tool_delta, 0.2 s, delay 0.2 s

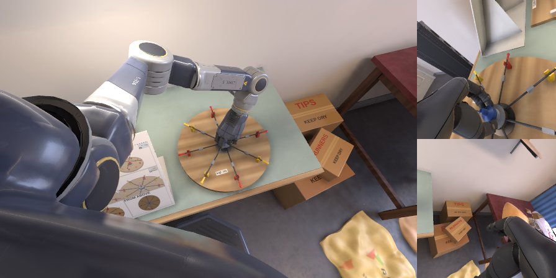R 502 253 63, 0 100 0, 43 0 91, 96, tips 15 -12 123, 21 106 124, 4 106 125, -13 107 122, -28 104 102. L 58 650 344, 1 100 0, 56 0 83, 21, tips 16 -26 125, 24 -62 125, 6 -62 125, -10 -42 59, -22 -41 54. Base. Head 25 62. Camera 1505, 0 88 47, 100 0 0

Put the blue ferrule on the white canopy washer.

R500500500500500500500t500500500 L501501500500500596485t499490498i499503499m500502499r500499498l500500499 B500500500 E499500
